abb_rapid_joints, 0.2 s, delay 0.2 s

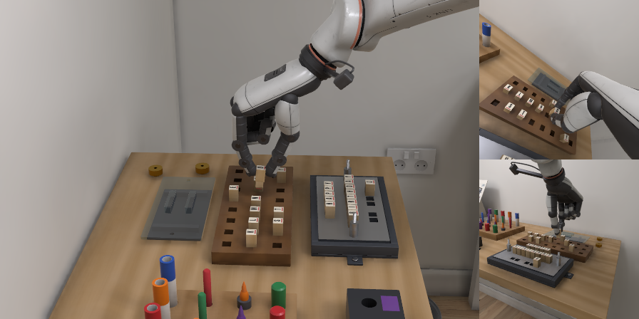R joints 60 8 106 28 43 -75, 448 -454 89, 5 -4 -100, 92 -38 6, 1, tips 22 50 176, 23 82 178, 9 62 94, -14 58 83, -30 58 75. Torso joints 365. Base. Camera 781 586 642, -25 -86 -44, -96 28 -2
MoveAbsJ [59.5,8.5,106.3,27.9,43.5,-74.7], vmax, fine, tool0;
g_MoveTo 1.0;
Set_thumb [21.6,49.5,176.3];
Set_index [22.6,81.6,178.0];
Set_middle [9.0,62.0,94.3];
Set_ring [-13.7,58.4,83.2];
Set_little [-30.4,58.2,75.3];
Set_torso [364.9];
Set_base [0.0,0.0,0.0];

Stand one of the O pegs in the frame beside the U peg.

MoveAbsJ [65.6,0.3,113.7,28.3,48.7,-81.8], vmax, fine, tool0;
g_MoveTo 0.0;
Set_thumb [22.5,61.3,172.8];
Set_index [24.5,69.7,174.2];
Set_middle [9.1,63.1,88.9];
Set_ring [-14.3,60.9,79.0];
Set_little [-30.4,59.2,72.3];
Set_base [0.1,0.0,0.0];
